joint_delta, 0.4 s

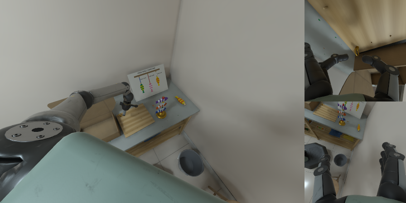R joints 64 116 -62 114 -46 44 126, 414 -466 549, 50 57 -65, 87 -35 35, 126, tips 0 -75 145, 23 74 147, 0 74 147, -23 74 147. L joints 46 45 -67 65 -75 -40 123, 495 460 100, -6 33 -94, -94 -34 -6, 30, tips 0 25 129, 23 -103 129, 0 -23 131, -23 -103 129. Torso joints 927. Base. Head 23 52. Camera 124 28 887, 57 24 -78, 39 -92 0

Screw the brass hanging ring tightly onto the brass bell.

R500500499500500501500500 L503453457400515457456500t500500499i500500501m500499500r500500500 B500500500
